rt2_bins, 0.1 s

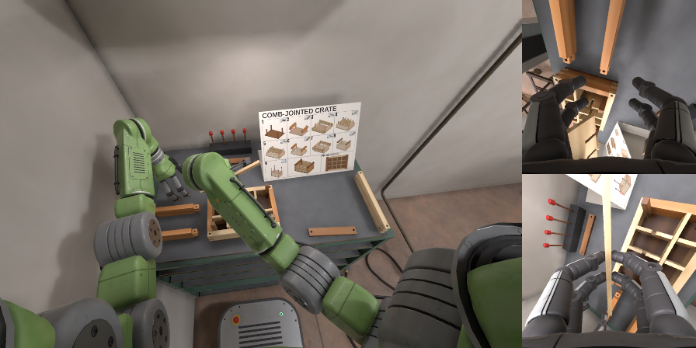R 517 55 220, 53 -11 -84, -80 -38 -46, 2, tips 18 -9 146, 18 9 146, -18 9 146, -18 -9 146. L 536 233 148, -15 -28 -95, 96 19 -20, 65, tips 18 41 147, 18 -41 146, -18 -40 146, -18 41 146. Base. Head -6 54. Camera 107 -6 791, 58 -6 -81, -11 -99 0

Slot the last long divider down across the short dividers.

0 126 126 125 130 140 120 255 128 128 128 128 128 128 128 128 128 128 128 128 123 136 120 138 121 119 122 128 128 128 128 128 128 128 128 128 128 128 128 128 128 128 128 128
